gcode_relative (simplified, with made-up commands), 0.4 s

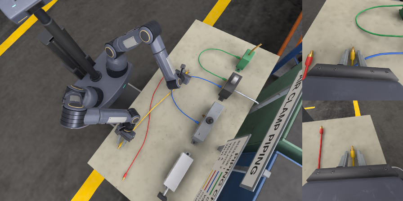R 429 -261 28, -1 -75 -67, -100 2 0, 26. L 506 369 18, -2 77 -64, 100 3 0, 26. Base. Camera 715 -163 1062, -27 21 -94, 81 58 -10

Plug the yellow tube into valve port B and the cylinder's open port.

T1 G91 G1 X-0.8 Y-0.4 Z-10.1
T2 G91 G1 X0.3 Y-8.2 Z-1.4
